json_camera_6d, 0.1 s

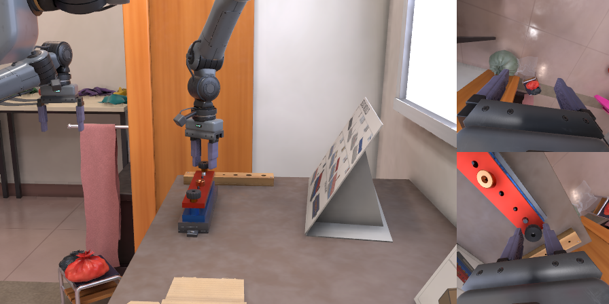R -65 30 1354, 0 97 25, -85 -13 50, 42. L -482 -73 1433, 0 97 25, -100 1 -5, 94. Base. Camera 466, 0 -97 -25
{"right": {"position": [-0.065, 0.030, 1.354], "rotation": [-0.521, 0.213, -0.827, -0.854, -0.132, 0.504], "gripper": 0.042}, "left": {"position": [-0.482, -0.073, 1.433], "rotation": [0.055, 0.249, -0.967, -0.999, 0.013, -0.053], "gripper": 0.094}, "base": [0.000, 0.000, 0.000]}

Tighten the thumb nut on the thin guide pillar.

{"right": {"position": [-0.066, 0.029, 1.355], "rotation": [-0.142, 0.248, -0.958, -0.990, -0.038, 0.137], "gripper": 0.042}, "left": {"position": [-0.482, -0.073, 1.433], "rotation": [0.055, 0.249, -0.967, -0.999, 0.013, -0.053], "gripper": 0.094}, "base": [0.000, 0.000, 0.000]}
